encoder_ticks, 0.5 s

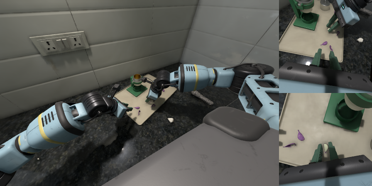R joints 104 60 -98 108 -108 56 4, 526 -282 28, 32 18 -93, 73 -67 12, 21. L joints 89 14 -78 99 -120 56 12, 479 -127 86, 22 -64 -73, -95 -33 0, 26. Torso joints 439. Base. Head -27 45. Camera 168 -37 513, 63 -32 -71, -46 -89 0
3228,2730,933,3275,817,2687,2095,21,3058,2208,1156,3174,679,2687,2181,26,439,0,0,2048,1740,2560

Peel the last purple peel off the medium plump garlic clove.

3225,2728,932,3272,814,2684,2096,18,3057,2208,1156,3174,679,2687,2181,26,439,0,0,2048,1740,2560
